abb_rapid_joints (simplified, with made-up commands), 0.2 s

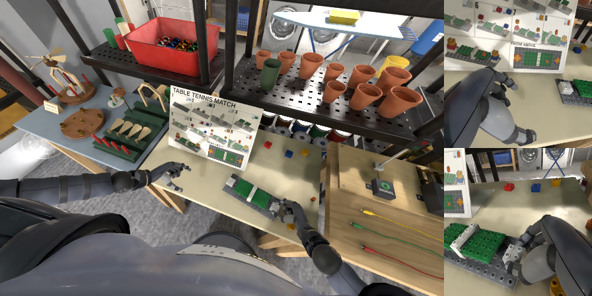R joints -33 41 -23 117 -20 -15 99, 327 -162 784, 24 66 -71, 96 -27 7, 14, tips 18 27 124, 15 67 125, 6 45 63, -10 43 56, -22 42 51. L joints -5 76 -50 114 41 7 67, 346 226 836, -2 -75 -66, -100 3 0, 52, tips 15 -1 124, 15 -93 125, 6 -44 74, -10 -40 66, -22 -39 59. Torso joints 755. Camera 119 16 1455, 55 12 -83, 22 -98 0
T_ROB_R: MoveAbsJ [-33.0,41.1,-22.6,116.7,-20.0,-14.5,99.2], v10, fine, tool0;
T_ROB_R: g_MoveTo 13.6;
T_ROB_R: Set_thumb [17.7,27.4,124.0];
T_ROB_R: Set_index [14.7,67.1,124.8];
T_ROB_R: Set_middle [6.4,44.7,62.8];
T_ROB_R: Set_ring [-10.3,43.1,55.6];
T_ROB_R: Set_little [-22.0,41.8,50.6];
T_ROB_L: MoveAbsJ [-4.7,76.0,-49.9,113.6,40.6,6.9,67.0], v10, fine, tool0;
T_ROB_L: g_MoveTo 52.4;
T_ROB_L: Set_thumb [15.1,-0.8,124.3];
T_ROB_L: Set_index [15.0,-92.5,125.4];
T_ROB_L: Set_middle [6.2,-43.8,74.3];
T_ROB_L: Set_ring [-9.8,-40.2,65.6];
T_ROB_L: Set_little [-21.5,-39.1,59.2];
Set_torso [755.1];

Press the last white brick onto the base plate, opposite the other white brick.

T_ROB_R: MoveAbsJ [-32.3,39.9,-22.9,114.5,-20.5,-13.5,98.7], v50, fine, tool0;
T_ROB_R: g_MoveTo 0.0;
T_ROB_R: Set_thumb [15.8,58.4,112.0];
T_ROB_R: Set_index [20.2,35.8,112.3];
T_ROB_R: Set_middle [6.4,44.7,62.7];
T_ROB_R: Set_ring [-10.5,43.3,55.5];
T_ROB_R: Set_little [-21.7,41.8,50.5];
T_ROB_L: MoveAbsJ [-3.8,76.0,-50.6,113.4,40.3,6.9,67.5], v20, fine, tool0;
T_ROB_L: Set_thumb [15.8,-0.6,124.3];
T_ROB_L: Set_index [15.3,-92.5,125.4];
T_ROB_L: Set_middle [6.2,-43.9,73.8];
T_ROB_L: Set_ring [-9.9,-40.2,65.8];
T_ROB_L: Set_little [-21.3,-39.2,59.2];
